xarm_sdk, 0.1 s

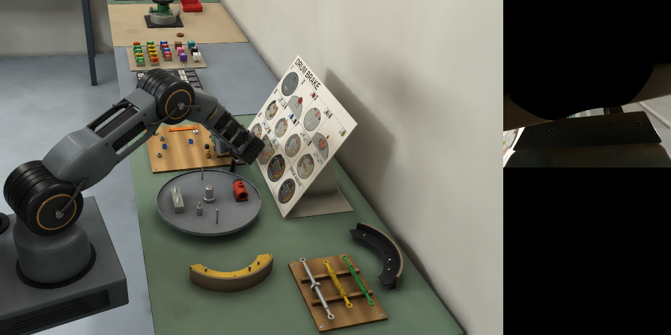R 583 330 43, 3 95 -32, -100 3 0, 39. Base. Camera 35 -845 807, 40 72 -56, 89 -45 7
arm.set_servo_cartesian([582.6, 330.0, 43.0, 179.6, 71.6, -92.0])
arm.set_gripper_position(354)
base.move(0.0, 0.0, 0.0)

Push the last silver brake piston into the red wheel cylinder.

arm.set_servo_cartesian([582.5, 330.0, 42.9, 179.6, 71.6, -92.0])
arm.set_gripper_position(110)
